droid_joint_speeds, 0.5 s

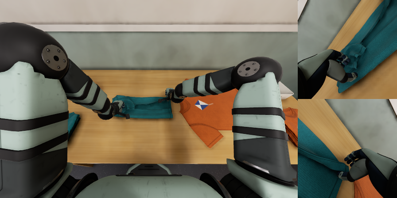R joints 121 14 32 105 31 28 -6, 576 -132 29, 16 1 -99, 99 0 16, 37, tips 13 14 104, 18 64 105, 4 64 105, -10 64 102. L joints 140 -4 6 133 6 33 7, 458 170 41, 7 0 -100, -100 1 -7, 37, tips 13 -14 104, 18 -64 105, 3 -64 105, -11 -64 102. Torso joints 658. Base. Head 0 52. Camera 130 -1 584, 61 0 -79, 0 -100 0

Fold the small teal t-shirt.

[0.01, 0.00, 0.01, -0.10, 0.01, -0.25, -0.05, 0.54, 0.000, 0.000, 0.000, 0.000, 0.000, 0.000, 0.000, 0.000, 0.000, 0.000, 0.000, 0.000, 0.17, 0.03, 0.01, -0.02, -0.02, -0.29, -0.04, 0.55, 0.000, 0.000, 0.000, 0.000, 0.002, 0.000, 0.000, 0.000, 0.000, 0.000, 0.000, 0.000, 0.000, 0.000, 0.000, 0.000, 0.00, 0.00]
